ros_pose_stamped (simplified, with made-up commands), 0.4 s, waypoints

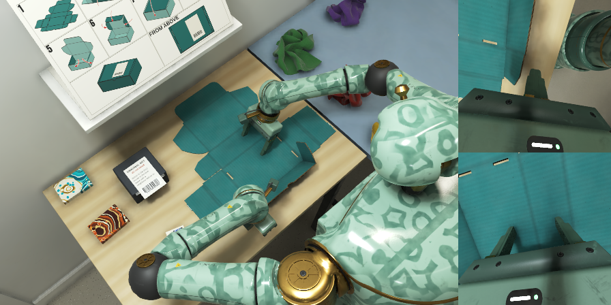R 512 -29 17, 0 34 -94, 100 1 0, 80. L 295 137 54, 0 -18 -98, -100 -1 1, 0. Base. Camera 26 423 1253, 37 -27 -89, -63 -78 -3
right_pose: {position: {x: 0.5120, y: -0.0293, z: 0.0173}, orientation: {x: -0.694, y: -0.699, z: -0.123, w: 0.123}}
right_gripper: {position: 0.0801}
left_pose: {position: {x: 0.2949, y: 0.1368, z: 0.0536}, orientation: {x: 0.708, y: -0.700, z: 0.064, w: 0.067}}
left_gripper: {position: 0.0000}
base: {forward: 0.0000, left: 0.0000, turn_left: 0.000}

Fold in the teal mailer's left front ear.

right_pose: {position: {x: 0.5110, y: -0.0289, z: 0.0081}, orientation: {x: -0.694, y: -0.699, z: -0.120, w: 0.124}}
right_gripper: {position: 0.0803}
left_pose: {position: {x: 0.2927, y: 0.1394, z: 0.0345}, orientation: {x: 0.708, y: -0.701, z: 0.060, w: 0.062}}
